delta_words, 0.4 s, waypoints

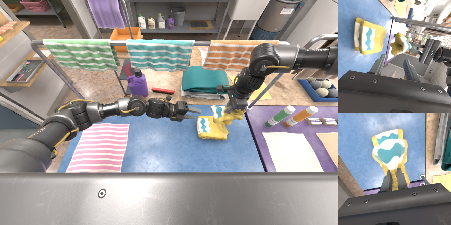R 302 545 358, 0 100 0, 1 0 100, 14. L 131 549 333, 93 37 8, 37 -93 0, 50. Base. Head 0 58. Camera 1626, 0 85 53, 100 0 0

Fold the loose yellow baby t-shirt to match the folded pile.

R up 4 near 1 tipaway 0 close 2 L right 22 up 17 away 18 tipnear 1 cw 1 tipright 3 B500500500 E500500
